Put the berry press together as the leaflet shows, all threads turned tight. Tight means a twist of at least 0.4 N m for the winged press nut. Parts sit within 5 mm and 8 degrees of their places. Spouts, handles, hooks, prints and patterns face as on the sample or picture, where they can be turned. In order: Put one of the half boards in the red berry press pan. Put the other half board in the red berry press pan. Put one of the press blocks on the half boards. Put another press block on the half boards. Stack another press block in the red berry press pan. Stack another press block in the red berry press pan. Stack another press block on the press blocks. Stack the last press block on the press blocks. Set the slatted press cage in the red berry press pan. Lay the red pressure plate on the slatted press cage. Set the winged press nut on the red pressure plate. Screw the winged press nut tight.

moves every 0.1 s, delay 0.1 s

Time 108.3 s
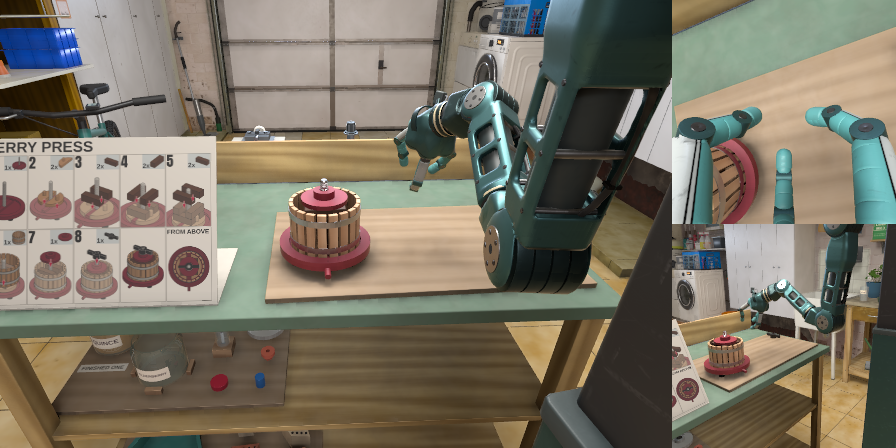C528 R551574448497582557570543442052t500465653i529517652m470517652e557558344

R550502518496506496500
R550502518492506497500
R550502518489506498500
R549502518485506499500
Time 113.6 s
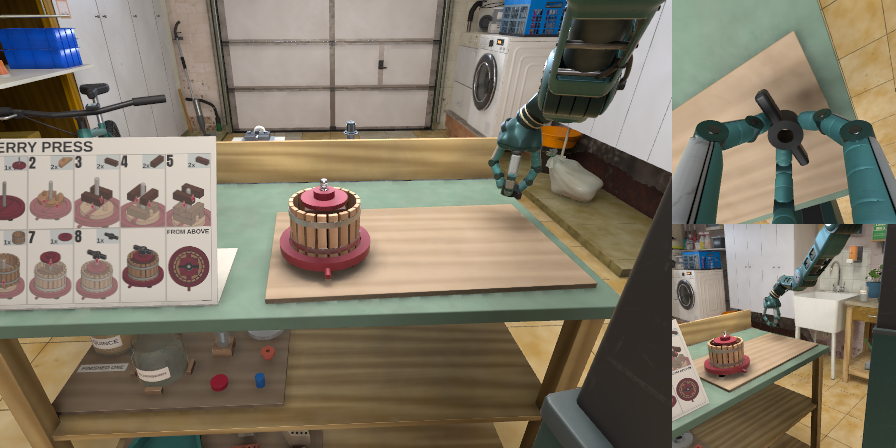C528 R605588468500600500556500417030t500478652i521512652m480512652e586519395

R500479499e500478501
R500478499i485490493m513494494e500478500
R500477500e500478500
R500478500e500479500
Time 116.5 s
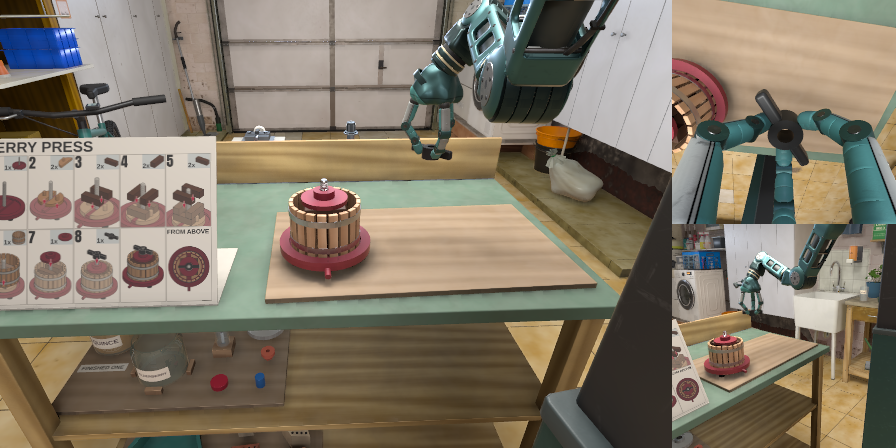C528 R546561446501600500597499474030t500478653i521512652m480512652e557521378

R451496484500483501500t501511495i485489493m513495494
R450496484500483500500t501511495i486490493m513495494
R450496484500483500500t501510495i486490493m513495494
R450496483499483501500t501510496i486489493m513496495
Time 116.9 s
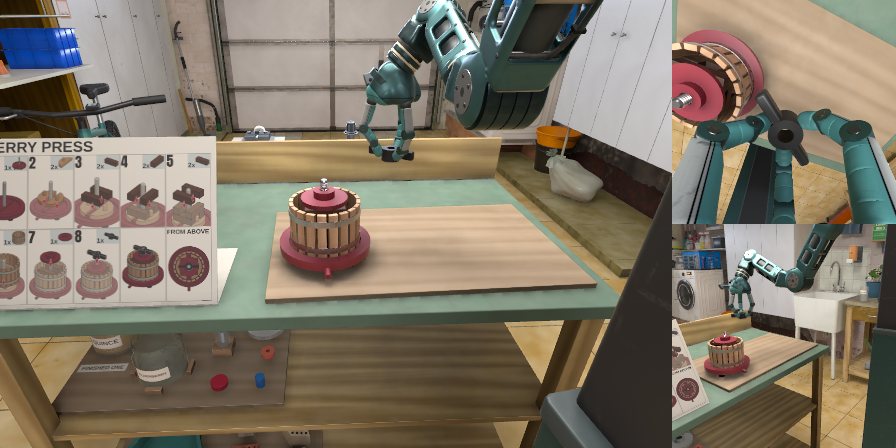C528 R524559438501600500600499500030t500478652i521512652m480512652e549522376

R451496484499483501500t501510496i485489493m513496495
R453497485500484500500t501511496i485489493m513496495
R460502487500487500500t501511496i486489493m513496495
R470508489500490501500t501511496i486489493m513496495
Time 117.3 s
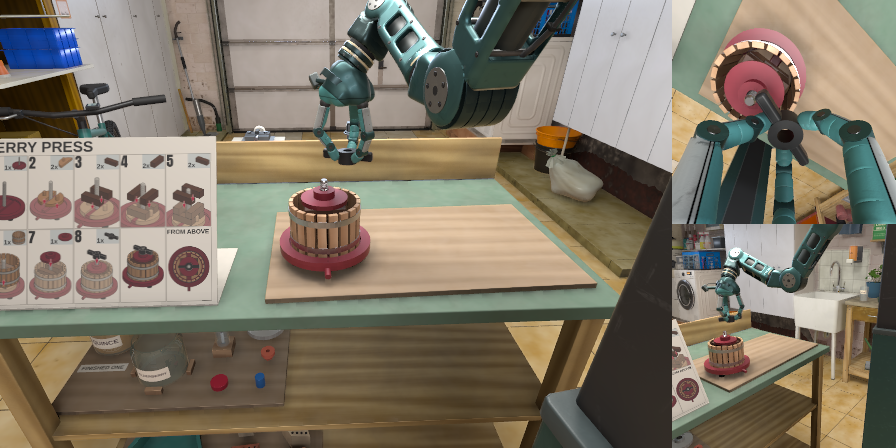C528 R503559431501600500597499525030t500478652i521512652m480512652e540520376

R482511493500493501500t501511495i486489492m513496494
R493511497t501511495i485489492m513496494
R499507500t501511495i485489492m513496494
Rt501510496i486490493m513496495
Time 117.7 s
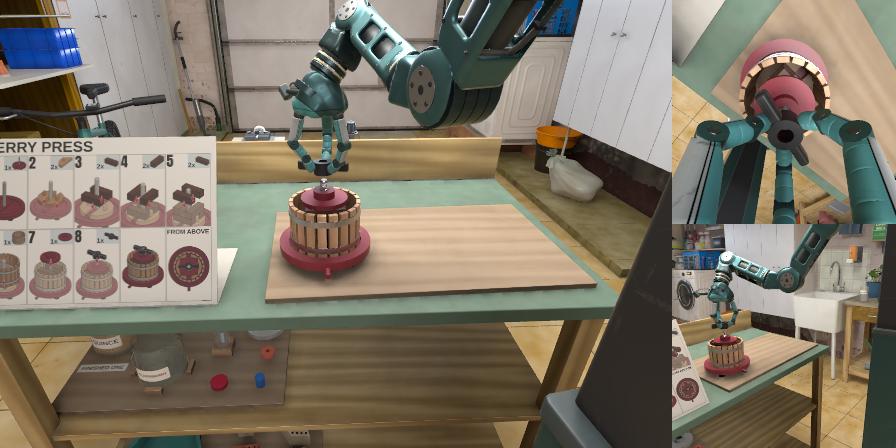C528 R496563428501600500594500533030t500478652i521512652m480512652e538520375

Rt501510496i486490493m513496495
Rt501510496i486489493m513496495
Rt501510496i486489493m513496495
R500500500t501510496i486489493m513496495
R500501500t501510496i486489493m513496495
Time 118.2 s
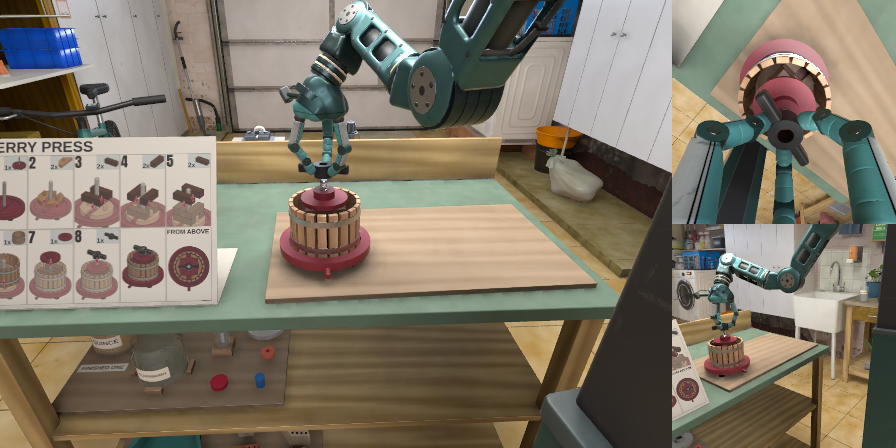C528 R496564428500600500595500533030t500478653i521512652m480512652e538520375

R501502499t501510496i486489493m513496495
R501504499t501510496i486489493m513496495
R500505499t501510496i486489493m513496495
R500505499t501510496i486489493m513497495
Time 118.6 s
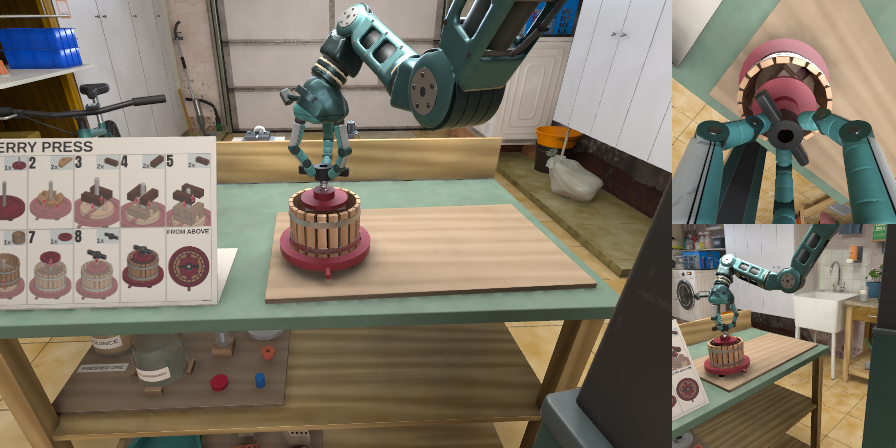C528 R496565428500600500595500533030t500478653i521512652m480512652e538521374

R500504499t501510496i486489493m513497495
R500502500t501510496i486489493m513497495
R500502500t501510496i486490493m513496495
Rt501510496i486490493m513497495
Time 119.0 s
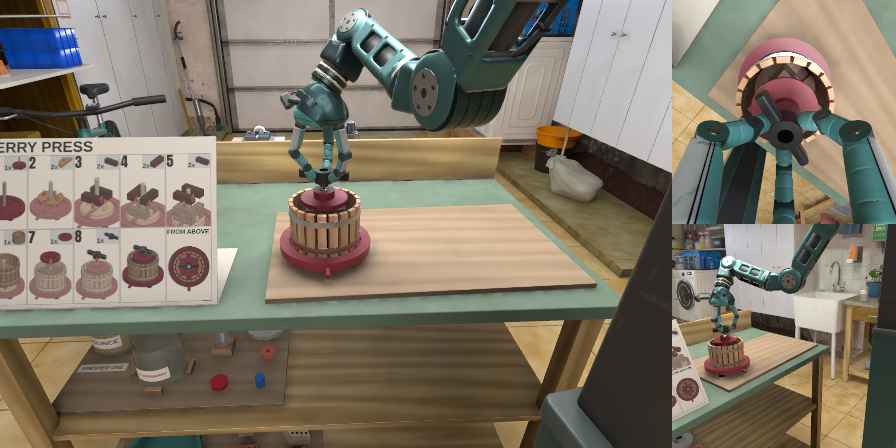C528 R496567428500600500595500533030t500478652i521512652m479512652e539521374

Rt501510496i486490493m513497495
Rt501510496i486490493m513497495
Rt501510496i486490493m513497495
R500502500500503500500t501510496i486490493m513497495
R500502500500507500500t501510496i486490493m513497495
R500502500499512500500t501510496i486490493m513497495
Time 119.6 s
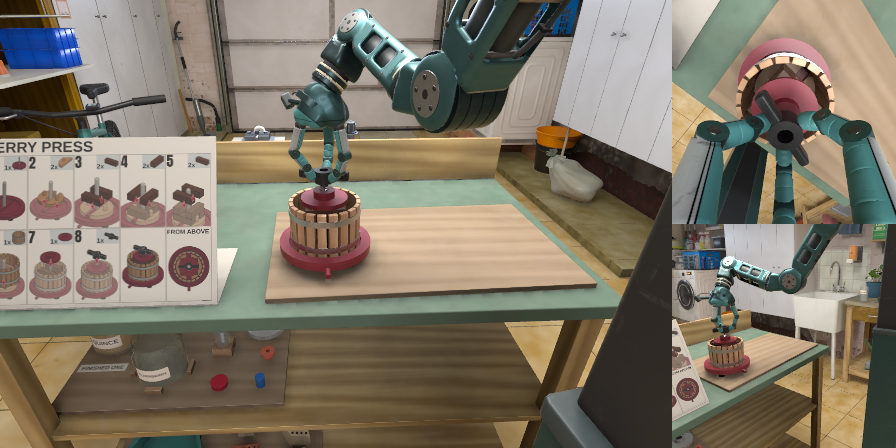C528 R496567428500600500596500528030t500478652i521512652m479512652e539522373

R500502500499517500500t501510496i486490493m513497495
R500502500500519500500t501510496i486490493m513497495
R500502500500519499500t501510496i486490493m513497495
R500502500499519499500t501510496i486490493m513497495
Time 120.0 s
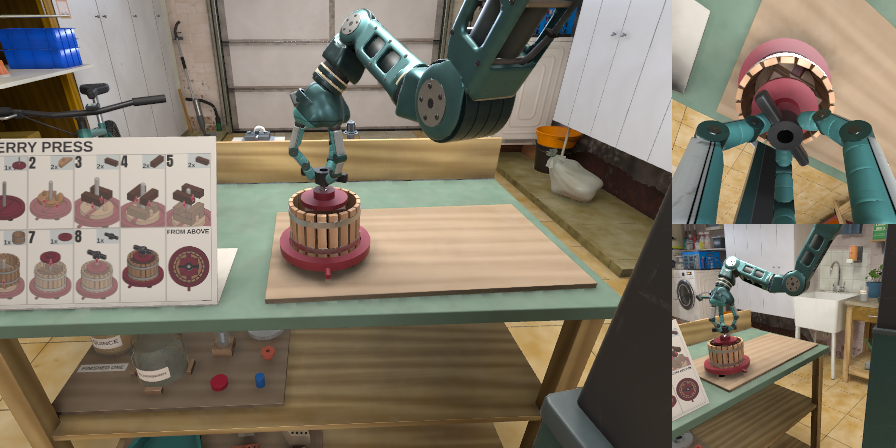C528 R496567428500600500600500502030t500478652i521512652m479512652e540524370

R500502500499519500500t501510496i486490493m513497495
R500502500500519500500t501510496i486490493m513497495
R500502500500519500500t501510496i486490493m513497495
R500502500500519500500t501510496i486490493m513497495
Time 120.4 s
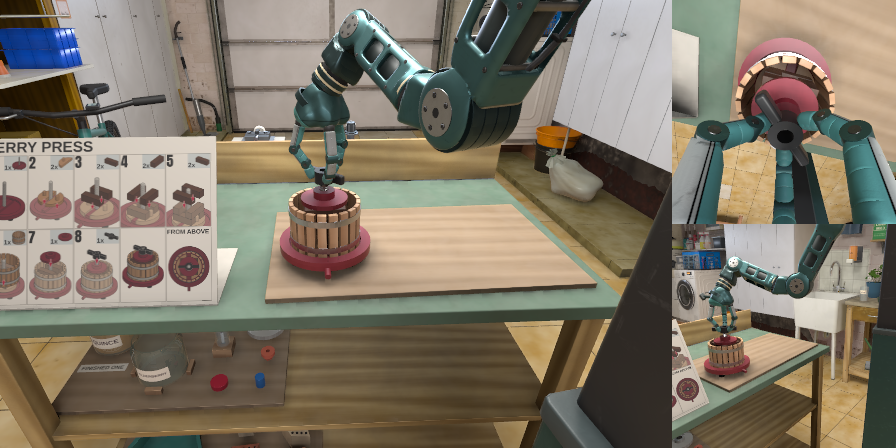C528 R496567428500600500597500475030t500478652i521512652m479512652e541525366

R500502500500519500500t501510496i486490493m513497495
R500502500500519500500t501510496i486490493m513497495
R499502500499519500500t501510496i486490493m513497495
R499502500499517500500t501510495i486490493m513497495
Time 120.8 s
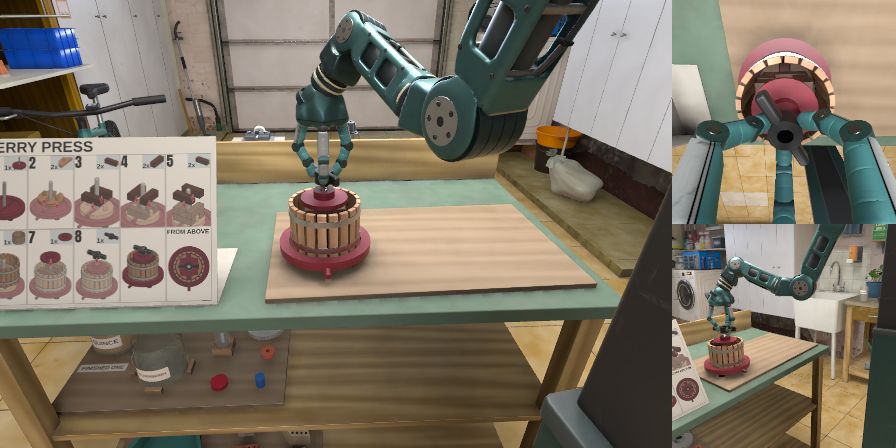C528 R496567428500600500586500449030t500479652i521512652m480512652e541527363

R500502500500514500500t501510496i487490494m512497496
R500503500500509500500t500505498i493495497m506499498
Rt500500501i500500501m500500501
Rt500499500i501500500m499501500
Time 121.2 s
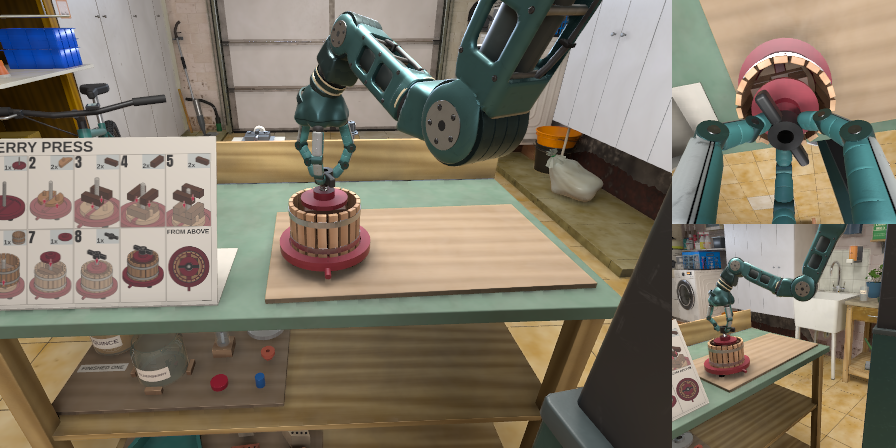C528 R496567428500600500578500438031t500478653i522513652m479512652e541527362

R501502500500501500500t500498500i501501500m498501500
R500502499502499499500t500498499i501501499m498501499
R499500499507496499500t500496500i503501500m497502500
R499498498510494499500t500488500i508505500m492505500
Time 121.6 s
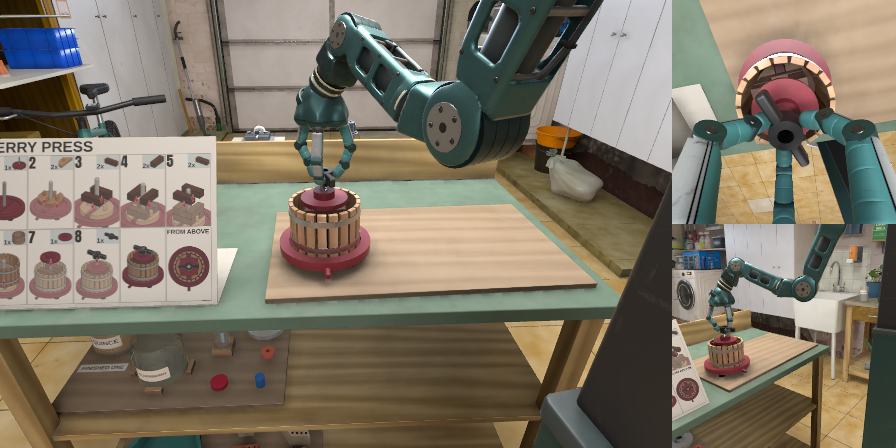C528 R496567428500600505580503440036t500475652i524514652m477513652e541528359

R498496497511493500500t500484500i512507500m488507500
R498496498511493500500t500482500i515509500m485509500
R498496499511493499500t500483500i516509500m484509500
R491496504511493499500t500485500i514508500m486508500
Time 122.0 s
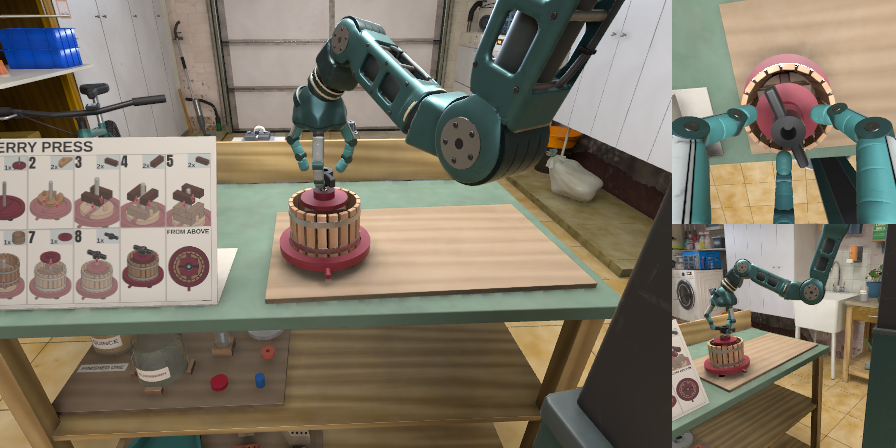C528 R495565428499598521586512450072t500456652i539522652m462522652e544530353

R480496511511493500500i508505500
R477496518511494500500
R481495524511494499500
R490496529508495500500
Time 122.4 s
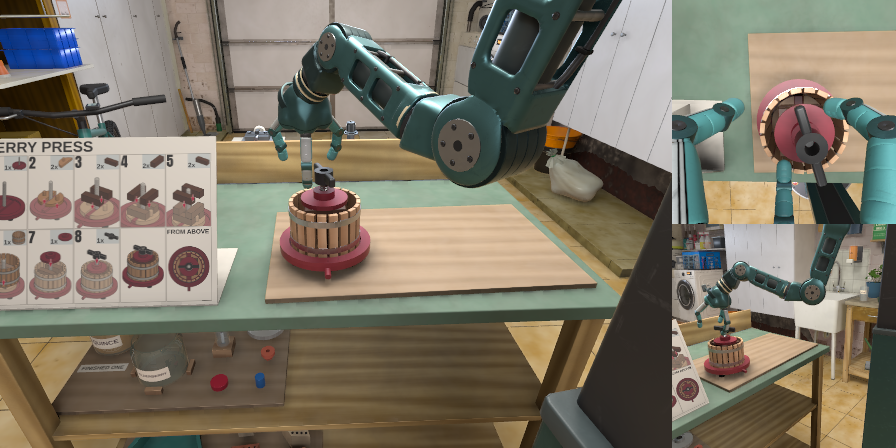C528 R487563435497593537590519461091t500446652i547527652m453527652e541529355

R500497531
R509498528501499500500
R514498522
R520499514
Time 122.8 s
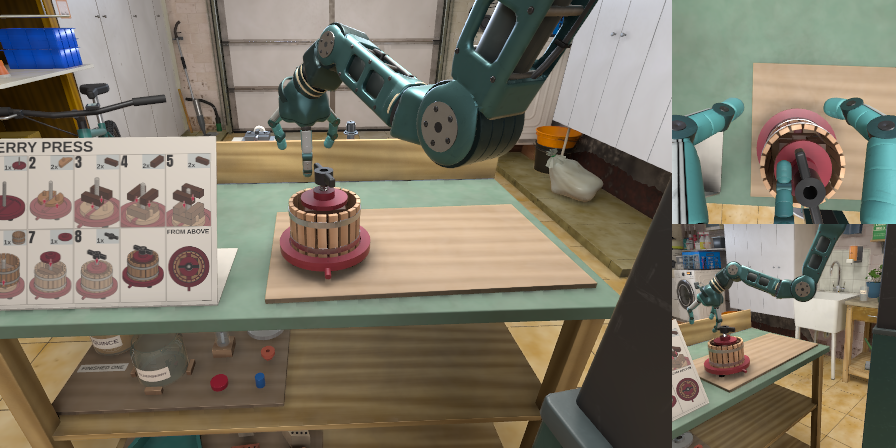C528 R489562447496592540591520464091t500446652i547527652m453527652e540527362

R528500508
R534502498
R535503486
R527503475m496502500
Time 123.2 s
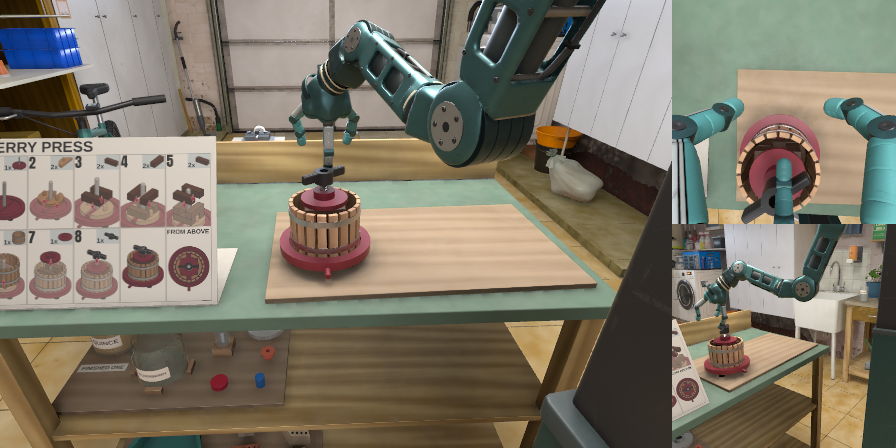C528 R501562448496591540591520463089t500446652i547527652m456525652e545528359

R515502468m495503500
R501501466
R488501468m495503500
R477501476m495503500
